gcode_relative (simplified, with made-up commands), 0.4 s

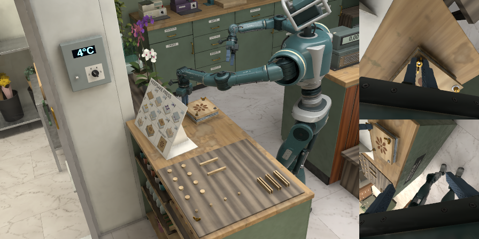R 526 -93 1070, -16 55 -82, 19 -80 -57, 110. L 626 289 934, 1 0 -100, 1 -100 0, 13. Base. Camera -494 1814 2034, 51 -67 -54, -82 -56 -9

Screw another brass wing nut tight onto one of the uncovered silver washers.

T2 G91 G1 X0.0 Y-0.2 Z-0.5 A-0.1 B0.4 C22.6 S42.5
